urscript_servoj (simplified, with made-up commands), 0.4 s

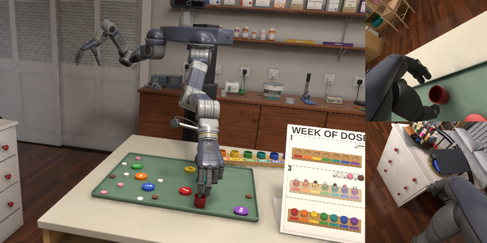R joints 80 78 -53 115 68 -100 36, 420 -369 1101, 0 0 -100, 97 -26 0, 96, tips 15 -12 123, 21 106 124, 4 106 125, -13 107 122, -28 104 102. L joints 49 63 22 30 -18 -55 -2, 471 755 864, 0 0 -100, -52 -86 0, 48, tips 15 -15 124, 24 -79 126, 7 -78 125, -10 -40 66, -21 -39 60. Torso joints 576. Base. Camera 1013 1368 1290, -57 -77 -27, -81 58 7
right: servoj([1.3943, 1.3673, -0.9254, 2.0067, 1.1826, -1.7465, 0.6330])
right: rq_move(0)
right: set_thumb([0.015, -0.012, 0.123])
right: set_index([0.021, 0.106, 0.124])
right: set_middle([0.004, 0.106, 0.125])
right: set_ring([-0.013, 0.107, 0.122])
right: set_little([-0.028, 0.104, 0.102])
left: servoj([0.8614, 1.1028, 0.3812, 0.5317, -0.3199, -0.9544, -0.0291])
left: rq_move(127)
left: set_thumb([0.015, -0.015, 0.124])
left: set_index([0.024, -0.079, 0.126])
left: set_middle([0.007, -0.078, 0.125])
left: set_ring([-0.010, -0.040, 0.066])
left: set_little([-0.021, -0.039, 0.060])
set_torso([0.576])
set_base([0.000, 0.000, 0.0000])

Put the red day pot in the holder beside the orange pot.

left: servoj([0.8748, 1.0940, 0.3765, 0.4534, -0.3246, -0.8725, -0.0124])
left: set_thumb([0.015, -0.016, 0.124])
set_base([0.000, 0.000, 0.0002])
